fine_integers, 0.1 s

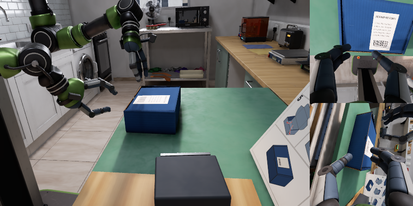R 406 36 93, 66 63 -41, 30 28 91, 43, tips 0 -31 146, 12 29 147, -12 29 147. L 479 169 139, 19 -4 -98, 3 -100 5, 50, tips 0 34 145, 12 -32 147, -12 -34 147. Base. Camera 700 -577 351, -21 90 -38, 98 21 -5
40643,3591,9348,9287,21393,13841,4269,0,-3070,14563,1151,2904,14705,-1152,2914,14670,47850,16948,13866,30818,492,2908,5042,0,3418,14526,1151,-3250,14654,-1151,-3420,14657,0,0,0

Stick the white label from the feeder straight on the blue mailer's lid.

40975,-2494,12499,9290,21337,13838,4519,0,-3119,14579,1152,3048,14708,-1151,3046,14659,46904,23277,15134,30297,355,4608,4974,0,3387,14503,1151,-3285,14646,-1151,-3291,14665,3,22,1
